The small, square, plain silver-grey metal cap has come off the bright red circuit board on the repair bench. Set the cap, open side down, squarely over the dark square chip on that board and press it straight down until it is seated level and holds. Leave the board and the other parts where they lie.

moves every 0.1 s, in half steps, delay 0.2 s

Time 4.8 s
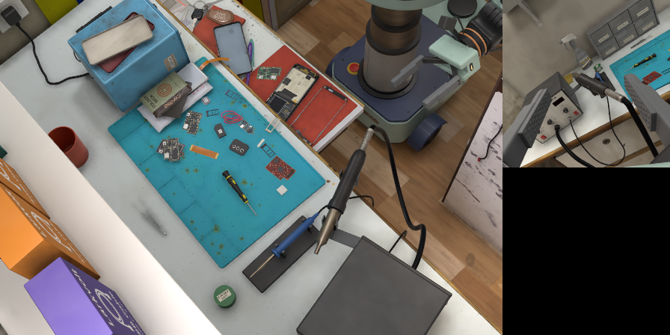C565 R544762401421507439445537575080e597663441

hold
R488500501502500498500
R472500499509498495460
R444500496515496492460
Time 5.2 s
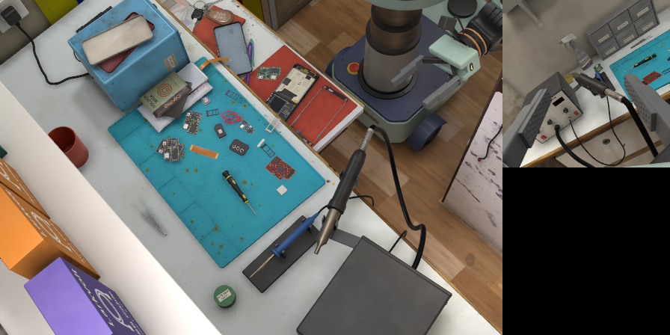C565 R543762401421507439445537575080e597663441

R420502491521492488460
R401508487526492485473
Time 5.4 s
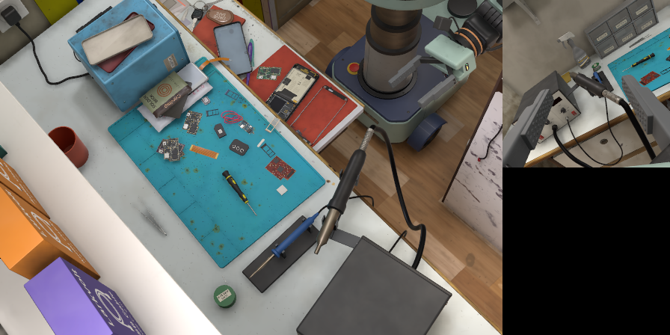C565 R540762400421510439445535576064e595662441

R391512484530490483500
R390520480532490483500
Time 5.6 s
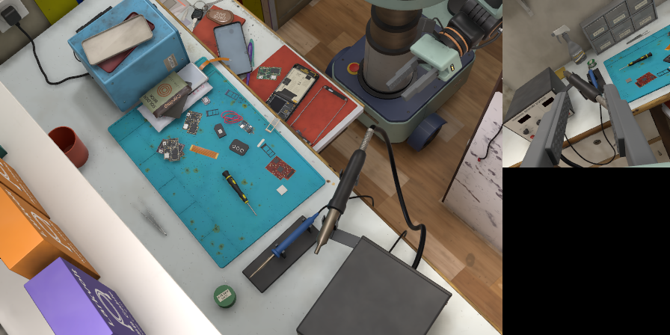C565 R533762399423517438445532577030e590659440

R390528478532490483500
R392538472532490481500
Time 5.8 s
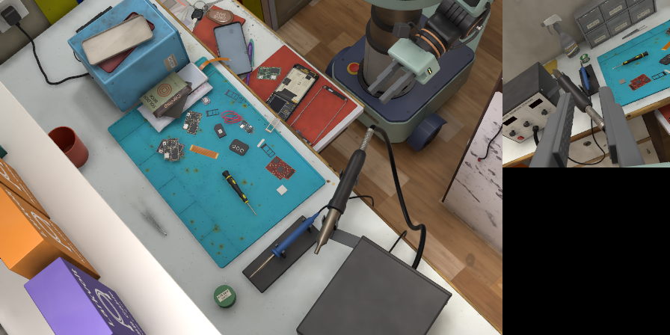C565 R522764398426527438444527578024e581655439

R395546470532490481500
R403558469532490481500
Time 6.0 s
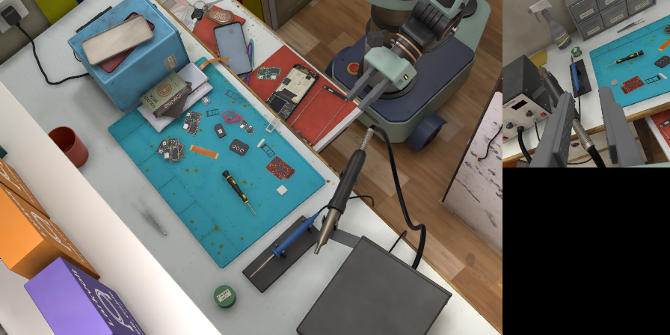C565 R512767395430537439443522579024e572652438

R411568468532490481500
R421582465532490481500e424534481
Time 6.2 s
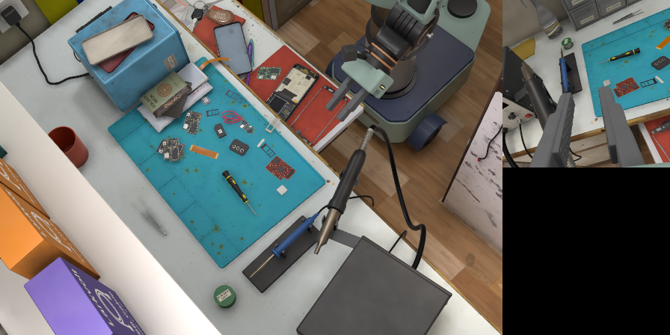C565 R503771392434547441442517579024e563650437

R431590466532490481500
R447596468532490483500
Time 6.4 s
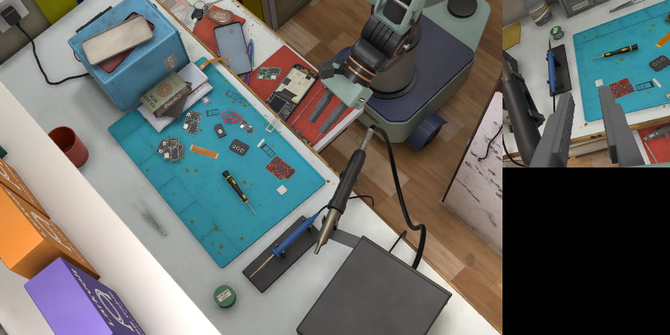C565 R495778389439557445440512579024e554652436

R461596471530492483500
R472586477526492487500e446556482
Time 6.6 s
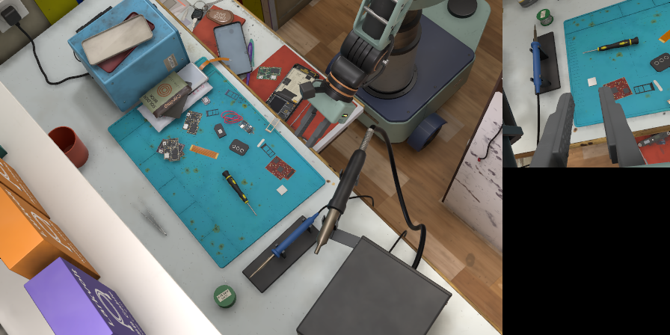C565 R488787386444566450438507578024e548656434

R484572482519494488500e447546488
R489552487513496491500e456534493
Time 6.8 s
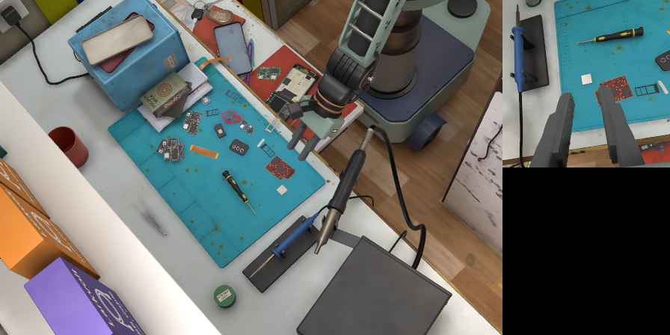C565 R485796383448573455437503577024e543662432

R495538491e468528494
R498524496e480518498
